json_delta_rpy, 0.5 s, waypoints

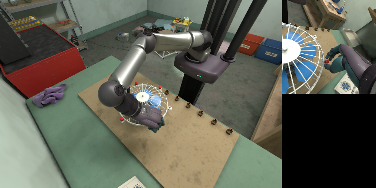R 599 107 147, -3 2 -100, -64 76 4, 16, tips 15 31 124, 24 62 126, 6 62 125, -10 40 65, -21 39 59. Base. Camera 795 263 626, -45 -48 -76, -70 71 -3

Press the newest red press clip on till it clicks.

{"arm": {"position": {"x": 2.6, "y": -2.8, "z": -0.5}, "rotation": {"roll": 2.5, "pitch": 2.1, "yaw": 0.0}, "thumb": {"thumb_x": 0.2, "thumb_y": 0.1, "thumb_z": 0.0}, "index": {"index_x": -0.1, "index_y": -0.3, "index_z": 0.0}, "middle": {"middle_x": 0.0, "middle_y": -0.7, "middle_z": 0.0}, "ring": {"ring_x": 0.0, "ring_y": 0.5, "ring_z": 0.8}, "little": {"little_x": 0.3, "little_y": 0.2, "little_z": 0.3}}, "base": {"forward": -0.1, "left": 0.1, "turn_left": 0.0}}
